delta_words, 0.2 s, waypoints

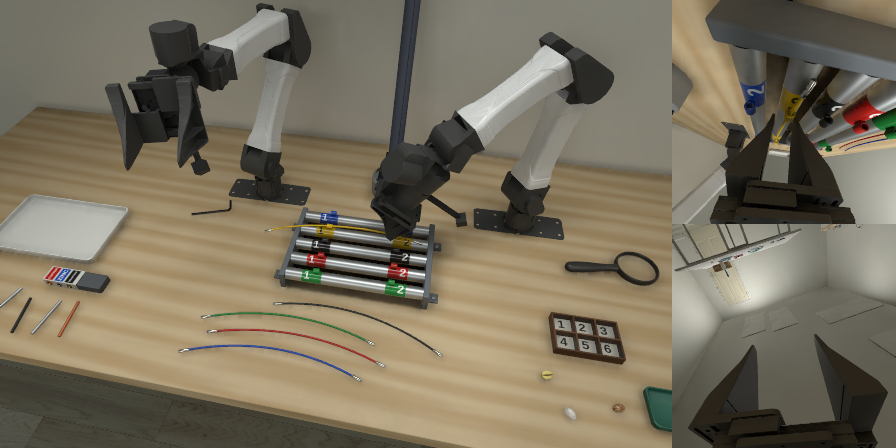R -269 414 537, -2 -10 -100, 100 -6 -1, 75. L 110 718 679, -54 83 13, -22 1 -98, 24. Camera 775, -1 71 70, 100 1 0

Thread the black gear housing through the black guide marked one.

R right 0
